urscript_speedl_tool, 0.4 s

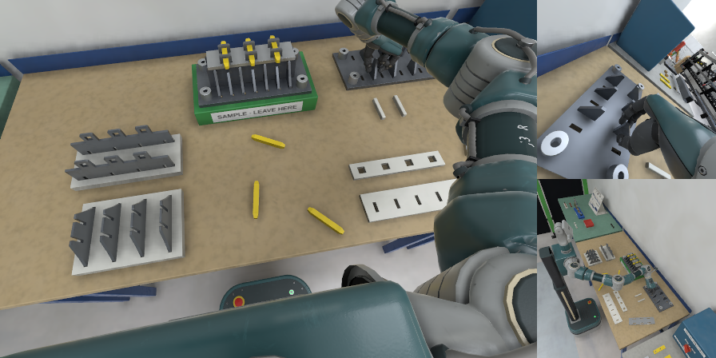R 303 499 597, 8 100 2, 98 -8 17, 16, tips 15 31 125, 25 62 126, 7 62 126, -10 41 58, -22 41 52. Base. Head -10 64. Camera 536, 0 90 44, 100 0 0

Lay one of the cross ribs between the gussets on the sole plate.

speedl(in_tool([0.001, 0.002, -0.025, 0.00, 0.00, 0.00]), a=5)
rq_move(211)
set_thumb([0.000, 0.000, 0.000])
set_index([-0.002, -0.001, 0.000])
set_middle([0.000, -0.002, 0.000])
set_ring([0.000, -0.002, 0.012])
set_little([0.002, -0.006, 0.008])
set_base([0.000, 0.000, 0.000])
set_head([0.00, 0.00])
